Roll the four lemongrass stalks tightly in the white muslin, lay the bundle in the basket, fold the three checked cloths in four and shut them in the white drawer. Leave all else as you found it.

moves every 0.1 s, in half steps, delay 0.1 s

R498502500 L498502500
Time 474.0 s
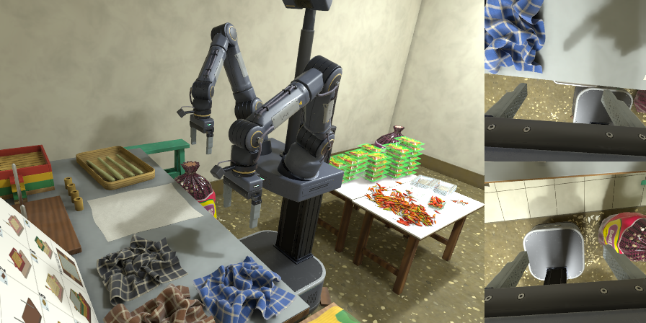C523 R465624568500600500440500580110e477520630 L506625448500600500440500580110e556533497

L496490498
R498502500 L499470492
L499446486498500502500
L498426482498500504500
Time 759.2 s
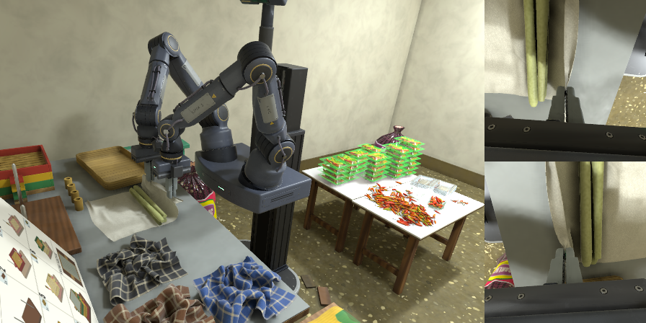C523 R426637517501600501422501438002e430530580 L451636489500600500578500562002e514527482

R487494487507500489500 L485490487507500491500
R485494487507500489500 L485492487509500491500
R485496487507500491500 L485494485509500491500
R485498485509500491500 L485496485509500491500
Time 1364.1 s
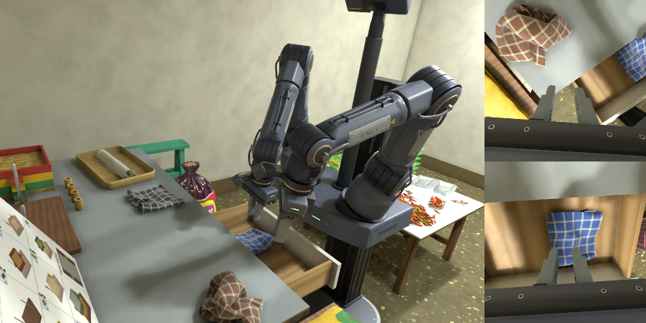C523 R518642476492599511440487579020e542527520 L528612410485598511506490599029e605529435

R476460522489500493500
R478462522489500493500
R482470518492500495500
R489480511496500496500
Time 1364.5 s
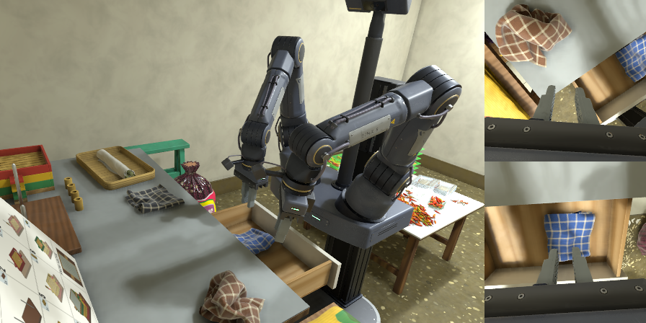C523 R512633481499600501439498579020e536522532 L528612410485598511506490599029e605529435

R495490506498500498500
hold
hold
hold
hold
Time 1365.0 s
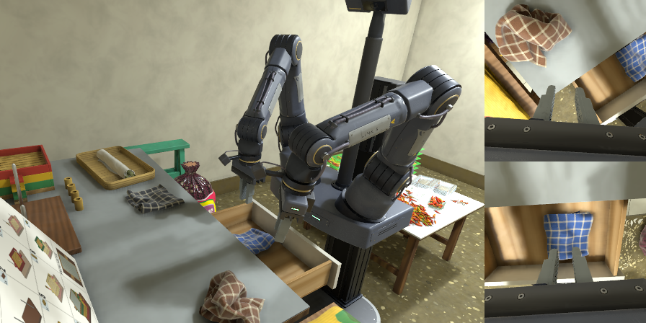C523 R511632482500600500439500579020e535521536 L528612410485598511506490599029e605529435

R488496503500492500522 L493500509502498500522
R471494505500484500500 L484502519504494500500
R453492508500476500500 L475504528508492501500
R443492511500470500500 L469506533510490501500
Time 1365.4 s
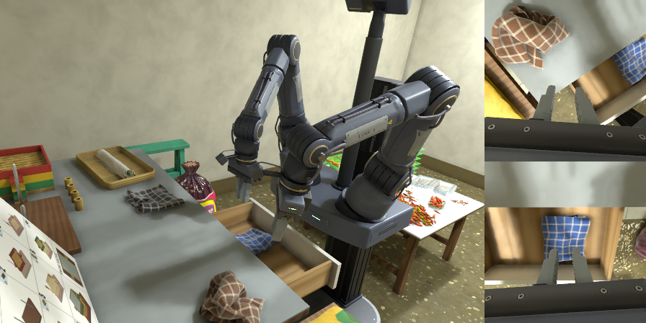C523 R507631483500600500434500575020e533521536 L526612412485598512503488599029e603529435

R439490512498466500500 L467506535512488501500
R441490511498466500500 L467504535512488501500
R441490511500466500500 L468504537510488501500
R439492510500466500500 L466504537510488501500
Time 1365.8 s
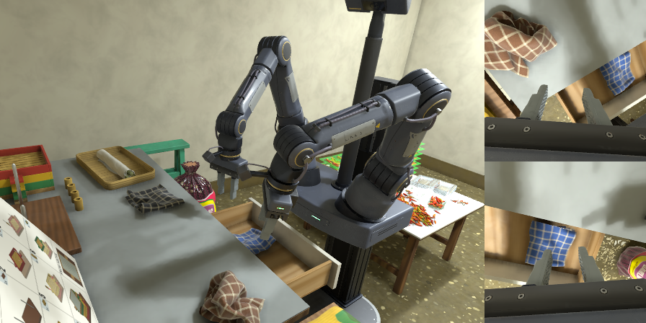C523 R494629484500600500418500557042e526523539 L519614419483597519495480598051e599531434

R439492510500466502500 L467506535512488501500
R441490511500466502500 L467506535512490501500
R439490510500466500500 L469506535512490501500
R439490510500466500500 L466504537512488501500
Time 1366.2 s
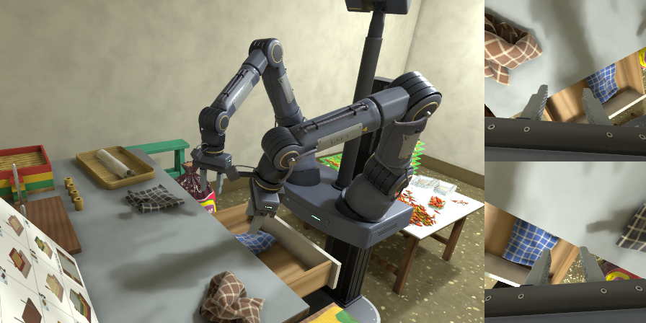C523 R481627486500600500406500535042e520525540 L512615426481595525488472595051e594533433

R439492510500466500500 L466504537510488501500
R439492508500466500500 L464506537510488501500
R441496507500466500500 L462508541512492505500
R441502505500466500500 L455512550513498509500e475524486
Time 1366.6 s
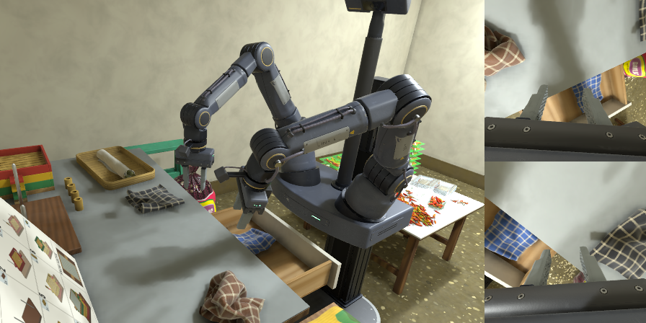C523 R468626488501600500401501510042e513529541 L504617434478592531480465591051e590535433

R444510503500468500500 L448514560515504513500e473528483
R446516501500468498500 L442516563516506518500
R446518501500466498500 L438516567516508522500
R442520501500466498500 L435518568516508522500
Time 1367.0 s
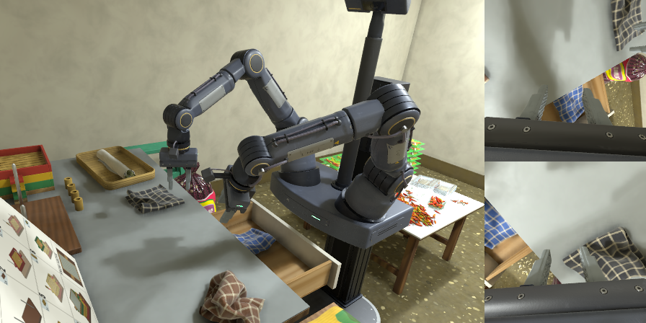C523 R456628488502600501401502486042e505535539 L493620446470586542486453587051e584540431

R444520499500468498500 L438518567516508522500
R446520501500468498500 L439516569516508522500
R444520501500466498500 L439516569516508522500
R444518501500466498500 L439516569516508520500
